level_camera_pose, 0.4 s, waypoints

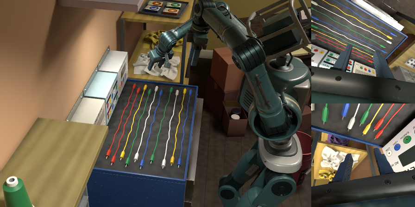R 20 932 1647, -27 88 39, -86 -3 -51, 46. L 163 721 1339, -13 99 1, 10 2 -100, 46. Base. Camera 1082, 1 57 82, 100 -3 0
R505733662473588539414497449046 L541680585487599501510502400046 B500500500

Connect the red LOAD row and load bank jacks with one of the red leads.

R485752669476581553406493467024 L515703570471596493538504408024
